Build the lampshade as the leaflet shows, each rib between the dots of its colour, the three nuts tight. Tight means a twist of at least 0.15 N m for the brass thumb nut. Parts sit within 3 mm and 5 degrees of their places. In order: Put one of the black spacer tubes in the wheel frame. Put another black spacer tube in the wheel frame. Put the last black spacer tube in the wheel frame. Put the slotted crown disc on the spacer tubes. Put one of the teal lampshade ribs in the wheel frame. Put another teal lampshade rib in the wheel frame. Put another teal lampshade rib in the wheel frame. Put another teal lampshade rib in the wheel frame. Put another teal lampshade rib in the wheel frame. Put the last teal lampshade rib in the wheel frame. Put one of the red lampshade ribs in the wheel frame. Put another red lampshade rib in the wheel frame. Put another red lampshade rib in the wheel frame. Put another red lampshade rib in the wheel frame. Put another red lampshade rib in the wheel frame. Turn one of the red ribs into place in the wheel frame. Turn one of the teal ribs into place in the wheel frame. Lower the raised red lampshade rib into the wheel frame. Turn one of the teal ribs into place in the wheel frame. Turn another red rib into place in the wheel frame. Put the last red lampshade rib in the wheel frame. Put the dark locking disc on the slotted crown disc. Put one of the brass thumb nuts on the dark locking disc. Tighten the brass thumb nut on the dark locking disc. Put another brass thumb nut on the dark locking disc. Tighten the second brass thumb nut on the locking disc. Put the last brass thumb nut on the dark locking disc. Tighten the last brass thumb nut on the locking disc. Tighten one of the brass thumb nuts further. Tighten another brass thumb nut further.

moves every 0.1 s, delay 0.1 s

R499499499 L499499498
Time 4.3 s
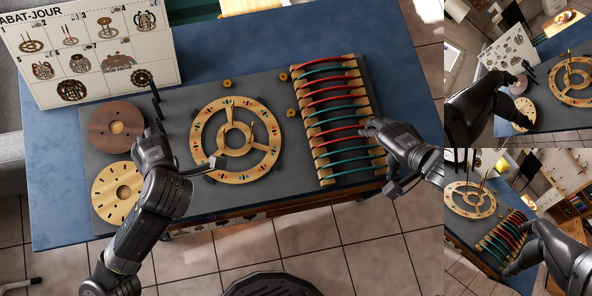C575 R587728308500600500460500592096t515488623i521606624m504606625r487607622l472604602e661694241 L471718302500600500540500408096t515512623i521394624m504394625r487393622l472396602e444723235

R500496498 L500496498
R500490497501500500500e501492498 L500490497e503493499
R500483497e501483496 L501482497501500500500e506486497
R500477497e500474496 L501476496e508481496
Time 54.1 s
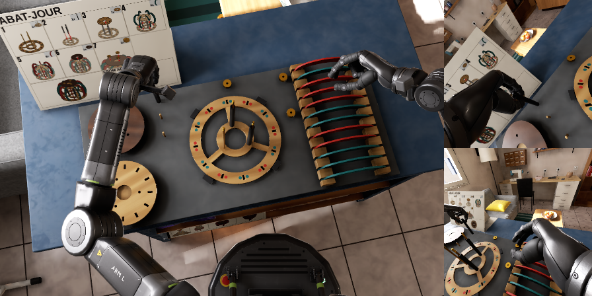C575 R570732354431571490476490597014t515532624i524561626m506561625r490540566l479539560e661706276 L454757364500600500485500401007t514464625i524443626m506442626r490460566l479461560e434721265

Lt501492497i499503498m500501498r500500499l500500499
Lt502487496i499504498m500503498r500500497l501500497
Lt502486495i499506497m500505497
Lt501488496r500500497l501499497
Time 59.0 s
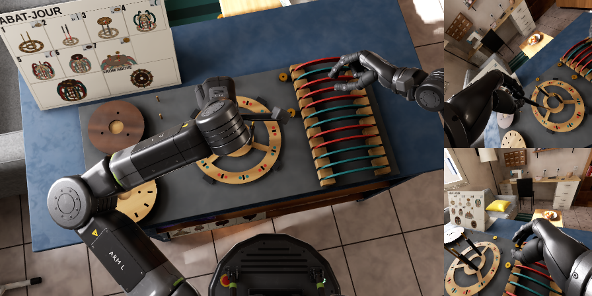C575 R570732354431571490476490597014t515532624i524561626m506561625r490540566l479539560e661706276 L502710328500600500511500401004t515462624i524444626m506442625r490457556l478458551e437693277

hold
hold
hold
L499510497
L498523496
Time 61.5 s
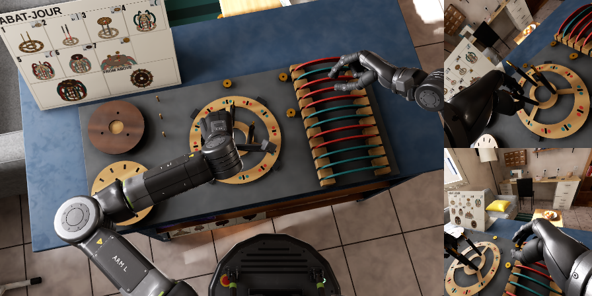C575 R570732354431571490476490597014t515532624i524561626m506561625r490540566l479539560e661705276 L502755327500600500511500401013t514467625i524440626m506438625r490457556l478459551e433712268

Lr500503504
L500493499r500503504l501501506
L500482499r500502504
L500468499r500500502l501501504
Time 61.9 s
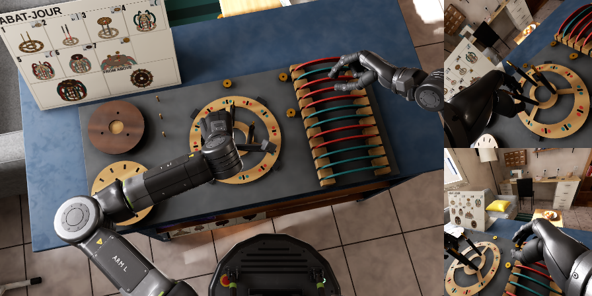C575 R570732354431571490476490597014t515532624i524561626m506561625r490540566l479539560e661705276 L502754327500600500511500401020t514470624i524436626m506436626r490461562l478460557e433711268

L500455499r500500502
L493454497t501505500i500495500m500495500
L482463494500501500500t501511500i500490500m500489500r500500502
L470480491t500515500i500485500m500485500r500499501e478483476
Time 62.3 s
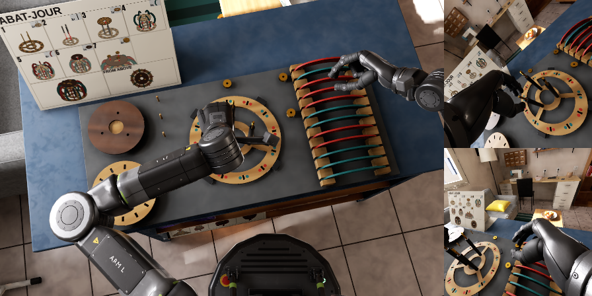C575 R570732354431571490476490597014t515532624i524561626m506561625r490540566l479539560e661705276 L500737326500600500511500401025t515473625i524433626m506433626r490461565l479461559e430704268

L462496489500502500500t500517500i500483500m500483500r500499501
L459507488500502500500t500518500i500483500m500483500
L459510488500502500500t500516500i500485500m500485500
L460510488500502500500
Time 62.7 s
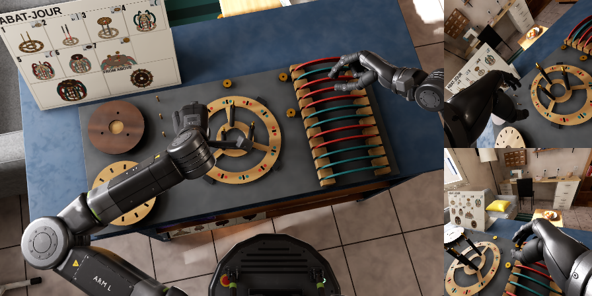C575 R570732354431571490476490597014t515532624i524561626m506561625r490540566l479539560e661706276 L484736322500600500508501400068t515494625i524411626m506411626r490460566l479461560e420700251

L460510489500502500500
L460510489500502500500
L460509488500502500500
L460509488500502500500
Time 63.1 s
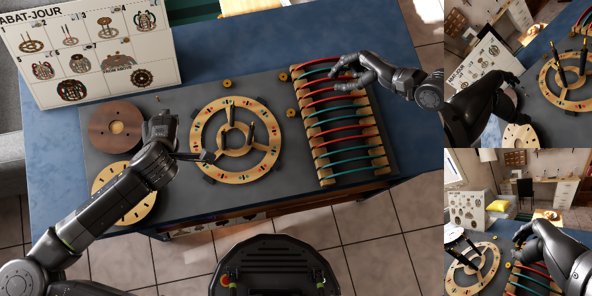C575 R570732354431571490476490597014t515532624i524561626m506561625r490540566l479539560e661706276 L467741318500600500505500400082t515502625i524405626m506405626r490460566l479461560e413695233

L460510488500502500500
L461510489500502500500
L460511489500502500500
L462514489500502500500
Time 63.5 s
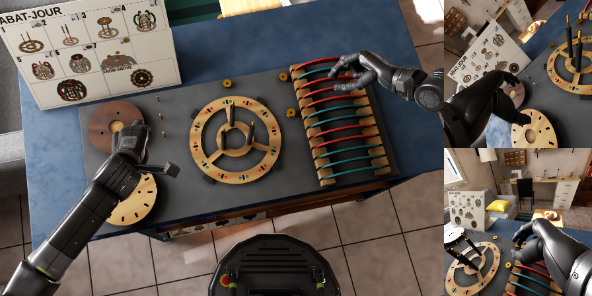C575 R570732354431571490476490597014t515532624i524561626m506561625r490540566l479539560e661706276 L450745313500600500502500400082t515502625i524405626m506405626r490460566l479461560e412688219

L465519490500502500500
L471526491
L479533494500501500500
L488538496
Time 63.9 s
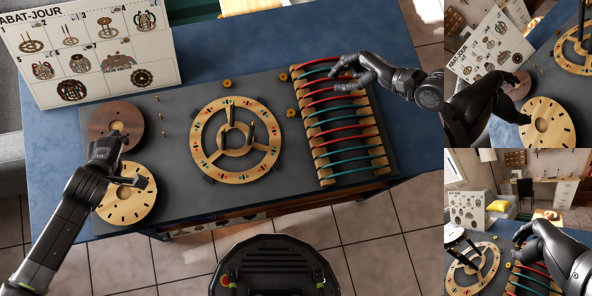C575 R569732354431571490476490597014t515532624i524561626m506561625r490540566l479539560e661706276 L436755310500600500499500400082t515502625i524405626m506405626r490460566l479461560e412685214

L496541499
L500537500
L501529499
L501517499
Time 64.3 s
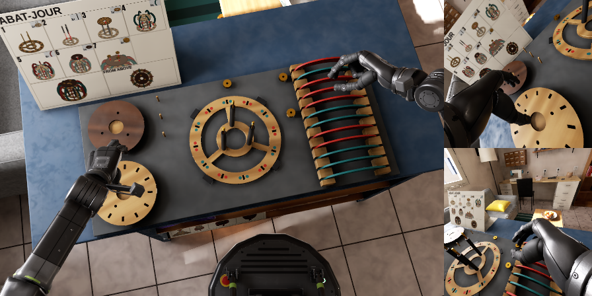C575 R569732354431571490476490597014t515532624i524561626m506561625r490540566l479539560e661706276 L434771309500600500499500400082t515502625i524405626m506405626r490460566l479461560e412688218

L501507499
hold
hold
hold
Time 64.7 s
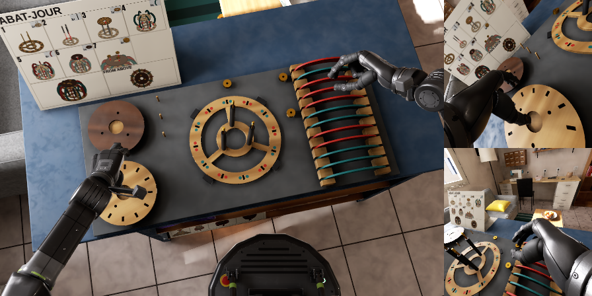C575 R569732354431571490476490597014t515532624i524561626m506561625r490540566l479539560e661706276 L434775309500600500499500400082t515502625i524405626m506405626r490460566l479461560e412689219

L501498500
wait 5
L502498500
hold
hold
L501499500
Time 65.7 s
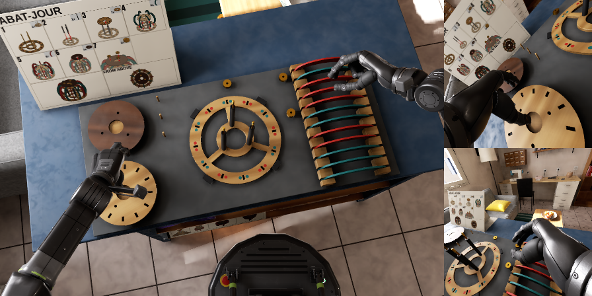C575 R569732354431571490476490597014t515532624i524561626m506561625r490540566l479539560e661706276 L434775309500600500499500400082t515502625i524405626m506405626r490460566l479461560e412689219

hold
L501500500
L501506500
L501513500
L501515499
L501512499
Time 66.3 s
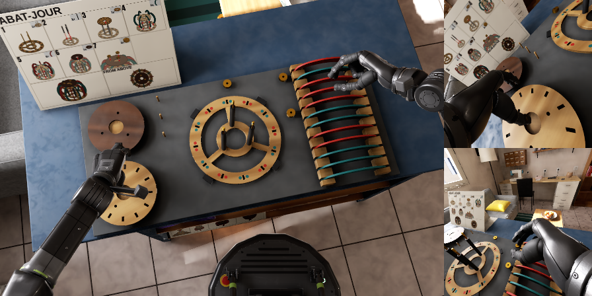C575 R569732354431571490476490597014t515532624i524561626m506561625r490540566l479539560e661706276 L434778309500600500499500400082t515502625i524405626m506405626r490460566l479461560e412691221

L501508500
L500505500
hold
L500504498t501497500i500501500m500502500
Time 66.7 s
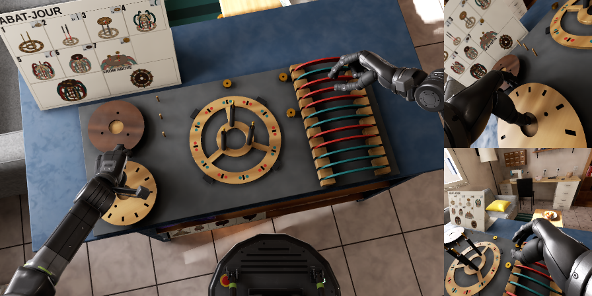C575 R570731354431571490476490597014t515532624i524561626m506561625r490540566l479539560e661706276 L434781310500600500499500400083t514503624i524405626m506405626r490460566l479461560e412692222

Lt501495500i500503500m500504500
Li500503500m500504500
Lt501493501i500503500m500505500
Lt501493501i500503500m500505500
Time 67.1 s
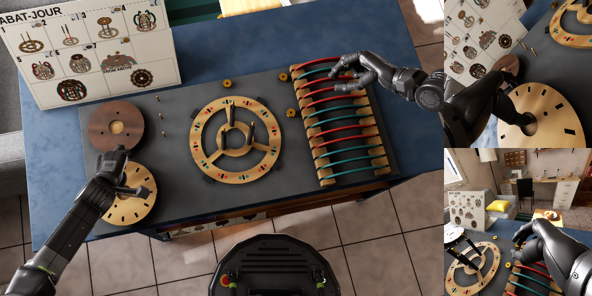C575 R570732354431571490476490597014t515532624i524561626m506561625r490540566l479539560e661706276 L434781309500600499499499400079t514502624i524408626m506409626r490460566l479461560e412692222

Li500503500m500505500
Li500503500m500505500
Li500503500m500505500
Li500504500m500500499
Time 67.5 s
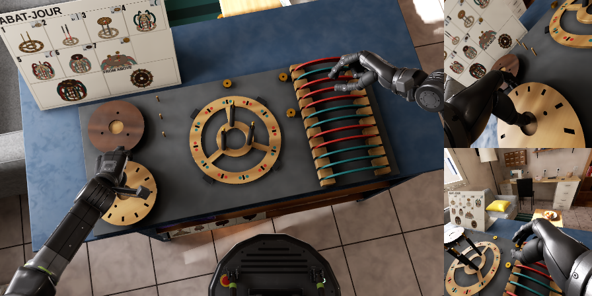C575 R570732354431571490476490597014t515532624i524561626m506561625r490540566l479539560e661706276 L434781309500600499499499400074t514502624i524411626m506414626r490460566l479461560e412692222

Li500504500
Lt501498501i500504500m500498500
Lt501498500i500504499
Li500504499
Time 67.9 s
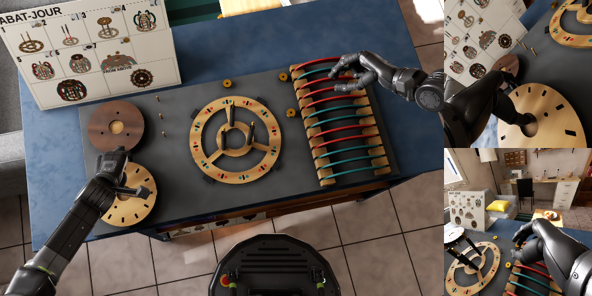C575 R570732354431571490476490597014t515532624i524561626m506561625r490540566l479539560e661706276 L434781310500600499499499400072t514502624i524418625m506414625r490460566l479461560e412692222

Lt501499500i499500500
Lt501493501i500502500m500503499r500500499l500500499
Lt501484501i499506500m500508499r500500497l500500498
Lt502476500i499510499m500511498l501500497
Lt502475500i499509499r500500497
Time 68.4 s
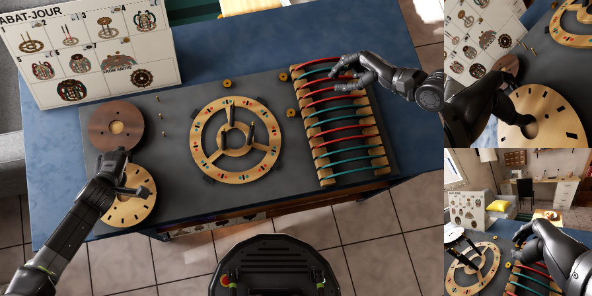C575 R570731354431571490476490597014t515532624i524561626m506561625r490540566l479539560e661706276 L434781309500600499499499400064t514501624i523422625m506421624r490460564l479461558e412692222

Lt502474499i500509499m500507499r500500497l501499497
Li500510499m500507499r500500497
Lt502474499r500500497l500500498
Lm500507499r500500497l500500498
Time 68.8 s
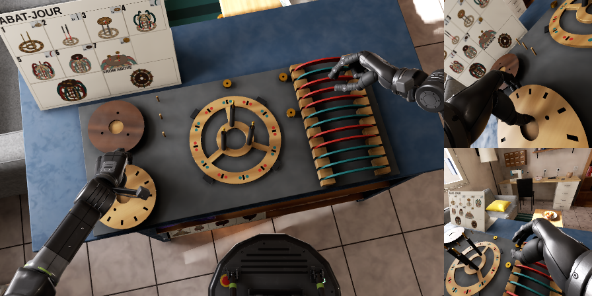C575 R570731354431571490476490597014t515532624i524561626m506561625r490540566l479539560e661706276 L434781309500600498499498400062t514500624i524423625m506422624r491460560l479460555e412692222

Ll500500498
L499499501
L499492501r499499498l500499498
L500477502
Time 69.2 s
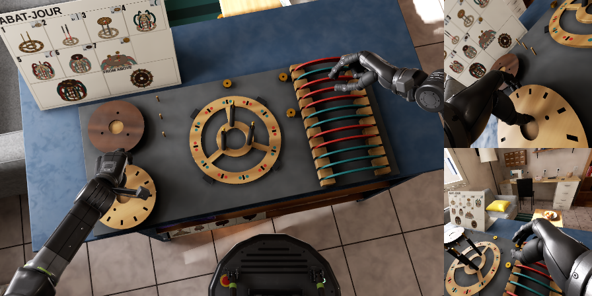C575 R570732354431571490476490597014t515532624i524561626m506561625r490540566l479539560e661706276 L434780309500600499499499400062t514498624i524422625m506421625r490460558l479460552e412692221

L502458501
L508448502501501500500i498512498m500509498r500498499l500499499
L517448505500502500500
L526453510500503500500
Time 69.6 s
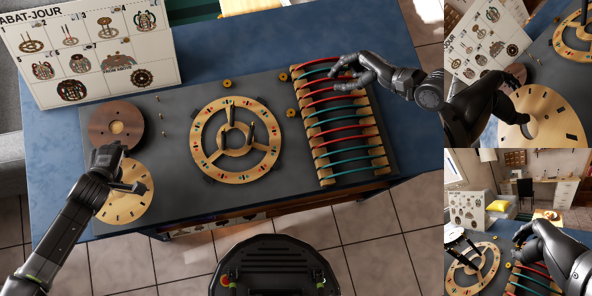C575 R570731354431571490476490597014t515532624i524561626m506561625r490540566l479539560e661706276 L437762311500600500498500400062t514498624i524422625m507421625r490458556l478459551e412686217

L533459514500504500500
L537463517500505500500
L539464518500505500500
L539464517500505500500
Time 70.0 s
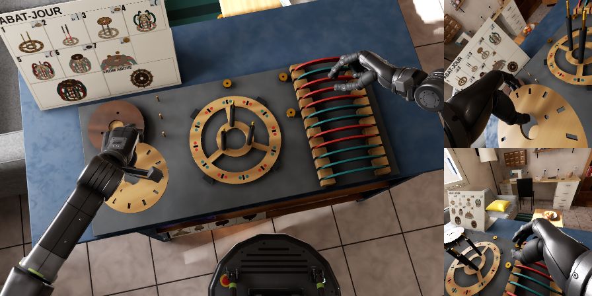C575 R569732354431571490476490597014t515532624i524561626m506561625r490540566l479539560e661706276 L451746317500600501491501400062t514498624i524422625m507421625r490458556l478458551e412691223

L539465517499505500500e504513536
L542468518499505500500e508511543
L545473520500505500500e511511546
L547483521500506500500e515511548
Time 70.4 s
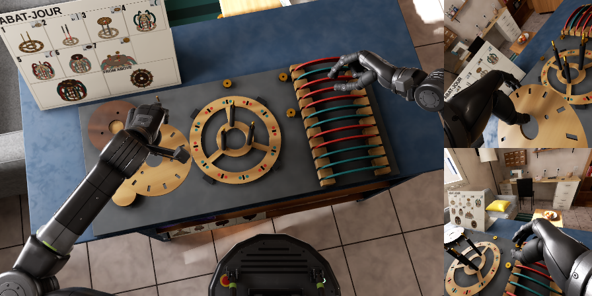C575 R569731354431571490476490597014t515532624i524561626m506561625r490540566l479539560e661705276 L469733325500600500484500401062t514498624i524422625m507421625r490458556l478458551e415696240

L548490522500506500500
L549496522500506501500
L549499522500506501500
L550499522500506500500
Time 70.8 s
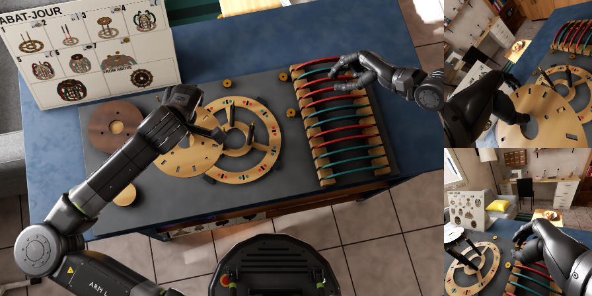C575 R570732354431571490476490597014t515532624i524561626m506561625r490540566l479539560e661705276 L489731335499600500475500403062t514498624i524422625m507421625r490458556l478458551e425700261

L549500522500506500500
L549500522501506500500e533503539
L549500522501506500500
L539503517501505500500
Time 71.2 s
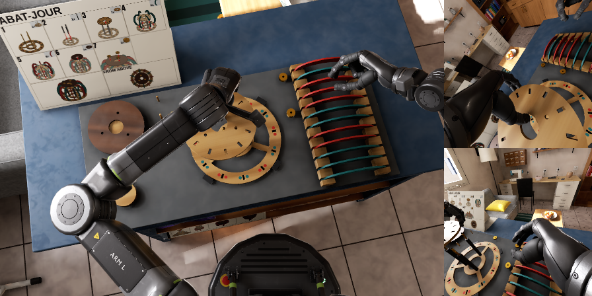C575 R570732354431571490476490597014t515532624i524561626m506561625r490540566l479539560e661706276 L509732345499600500467500406062t514498624i524422625m507421625r490458556l478458551e438702277

L521509509
L506510502
L499505499
hold
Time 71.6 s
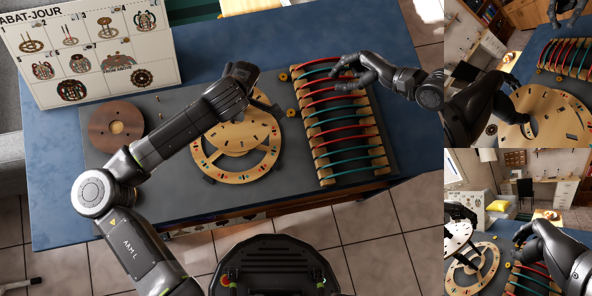C575 R570732354431571490476490597014t515532624i524561626m506561625r490540566l479539560e661705276 L515735347499600501465500406062t514498624i524422625m507421625r490458556l478458551e443704280

hold
hold
hold
hold
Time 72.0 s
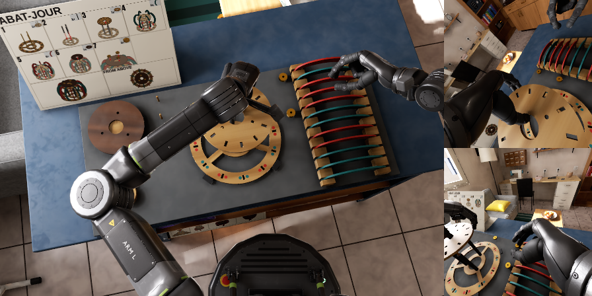C575 R570732354431571490476490597014t515532624i524561626m506561625r490540566l479539560e661706276 L515735347500600501465501406062t514498624i524422625m507421625r490458556l478458551e442704280

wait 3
L499499498
hold
L499498498499500500500
hold
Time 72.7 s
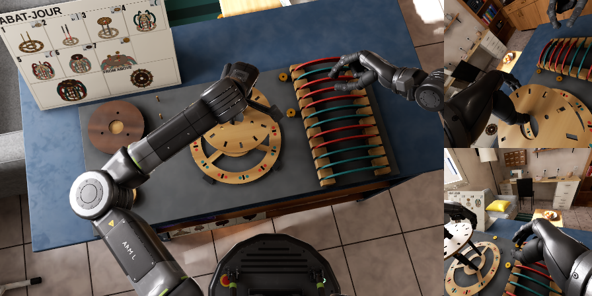C575 R570732354431571490476490597014t515532624i524561626m506561625r490540566l479539560e661706276 L514735347500600500465500406062t514498624i524422625m507421625r490458556l478458551e442704280

L500498499
hold
L502498502
L504498504500499500500
L503499503
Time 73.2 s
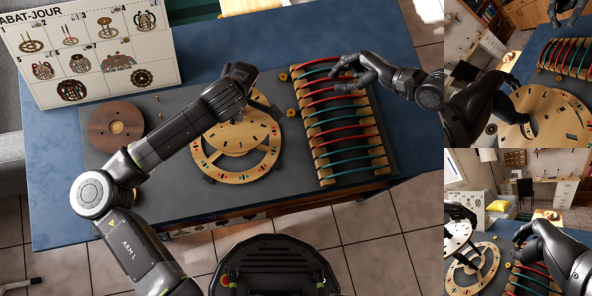C575 R570732354431571490476490597014t515532624i524561626m506561625r490540566l479539560e661706276 L515735348500600500465500406062t514498624i524422625m507421625r490458556l478458551e443704281

L501500500
L500501499
L500502499
L499504499
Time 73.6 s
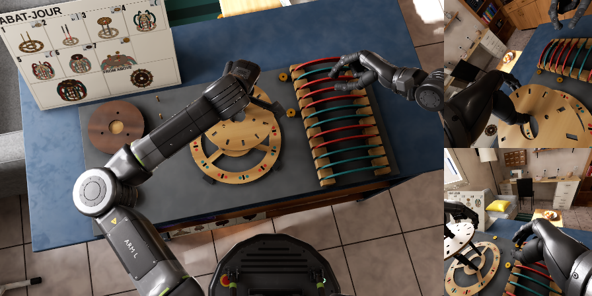C575 R570732354431571490476490597014t515532624i524561626m506561625r490540566l479539560e661706276 L515736348500600500466500406062t514498624i524422625m507421625r490458556l478458551e444705281

L500505499
L500505499
L500504499
L500503499
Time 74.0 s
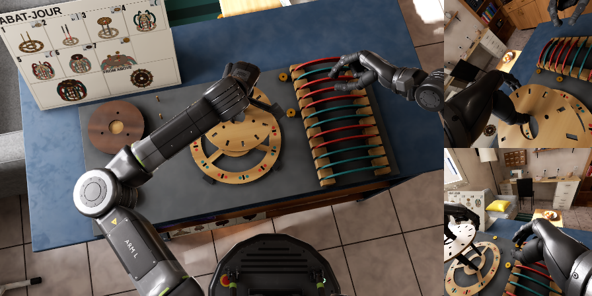C575 R570732354431571490476490597014t515532624i524561626m506561625r490540566l479539560e661706276 L515738348500600500466500406062t514498624i524422625m507421625r490458556l478458551e443706281

L500501498
hold
hold
hold
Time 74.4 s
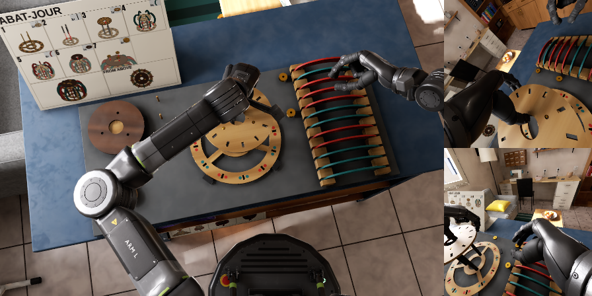C575 R570732354431571490476490597014t515532624i524561626m506561625r490540566l479539560e661706276 L515739348500600500466500406062t514498624i524422625m507421625r490458556l478458551e443706281

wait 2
L500505500500500501500
L500512500
L500515499499500501500
L500514499499500501500
L500511499
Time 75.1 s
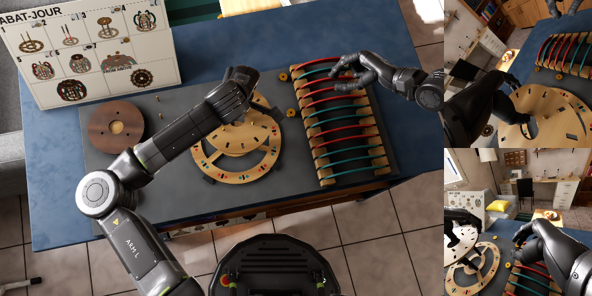C575 R570732354431571490476490597014t515532624i524561626m506561625r490540566l479539560e661706276 L515744348498600499466499406062t514498624i524422625m507421625r490458556l478458551e444709280

L500508499
L499504499
hold
hold
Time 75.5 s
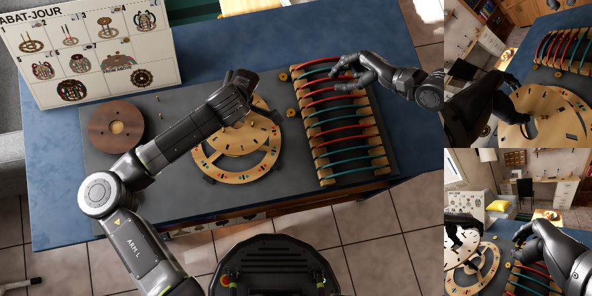C575 R570732354431571490476490597014t515532624i524561626m506561625r490540566l479539560e661705276 L515747348498600499466499406062t514498624i524422625m507421625r490458556l478458551e444710280

Lt501488500i500506499m500505499
Lt499500500i500501500m500501500
Lt500501500i500499500m500499500
Lt500501500i500498500m500498500
Lt500501500i500498500m500498500
Lt500502500i500497500m500497500
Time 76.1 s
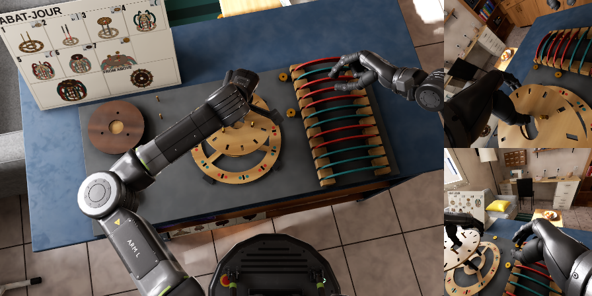C575 R570732354431571490476490597014t515532624i524561626m506561625r490540566l479539560e661706276 L515748348498600499466498406067t514501624i524419625m507418625r490458556l478458551e444710280

Lt500507500i500488500m500489500r500500503l500501503
L500499499t501504500i500488500m500489500r500501504
Lt501500500r500502507l501502506
R502501494501501497500 L500494499t501496500l500501504
R505505485502501491500 L500484499t500495500r500500504l500500503
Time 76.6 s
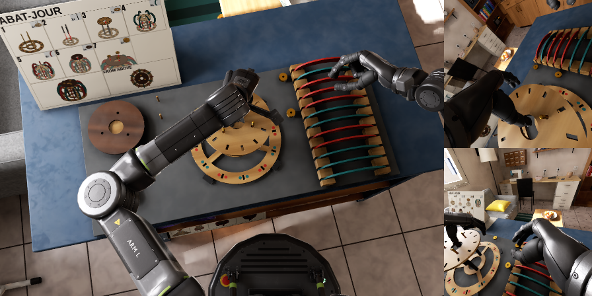C575 R570732354431571490476490597014t515532624i524561626m506561625r490540566l479539560e661705276 L515748348498600499466498406082t515504624i524407625m507407625r490459562l479460556e444710280

R509511473504502484500 L500470498t500494500i500506500m500506500r500500503l500500503e499483504
R513516462506502477500 L499459495501499501500t500490500i500511500m500512500e500479505
R516519456508503472500 L495458485502497504500t500486500i500512500m500512500e497479502
R516520455509503471500 L491466471502495508500t500487500i500512500m500512500
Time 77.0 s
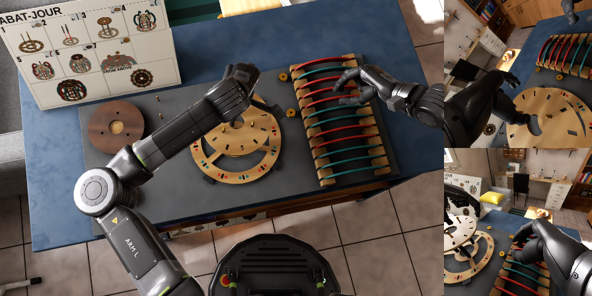C575 R575738342451587498477490597014t515532624i524561626m506561625r490540566l479539560e667700270 L515735347497600500467499406064t515495624i524415625m507415625r490460566l478461559e443702281

R516522454508503470500 L487474462503493511500t500488500i500512500m500512500
R516523454508503470500 L485477459504492513500t500490500i500512500m500512500
R515523455508503470500 L486480463504492512500t500490500i500511500m500511500
R515524455507503470500 L489484471502494509500t500491500i500506500m500505500
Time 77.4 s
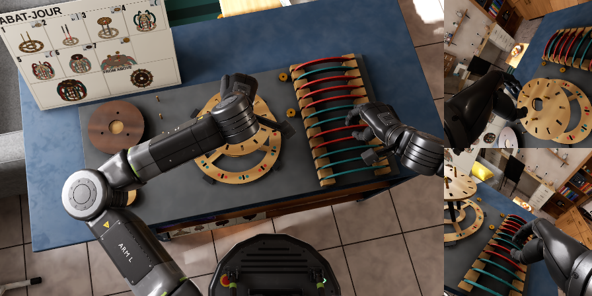C575 R584748324492599511477487596014t515532624i524561626m506561625r490540566l479539560e668700269 L509724332481598505476500403034t515480624i524430626m507430625r490460566l478461559e440696280

R514527460506503473500e483513516 L493490482501496506500t500501500i500501500m500501500
R511533468505503478500e483517516 L497495491t500496499i499504499m500504499r500500499l501500499
R507533479503502486500e485518511 Lt500499500i500501500m500502500r500500501l501500500
R503529490501500493500 Lt500496500i500501500r500500501
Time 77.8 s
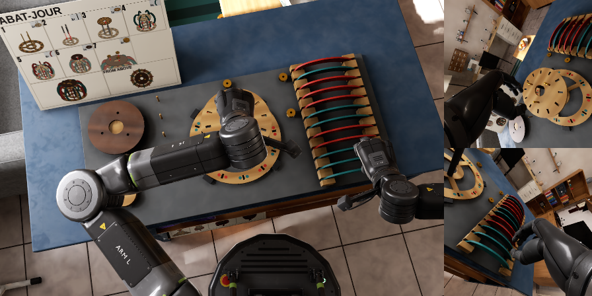C575 R590760310525595520477486596014t515532624i524561626m506561625r490540566l479539560e662707274 L506720326474596505481501402023t515474624i524436625m507436625r490460565l479461559e440694280

R501519497 Lt500497500
R500508499 Lt500494499i499503499m499503499r500500499
L500499499t500499500i500499500m499500500r499500500
R500499499 Lt500498500i500501500m500501500r500500499
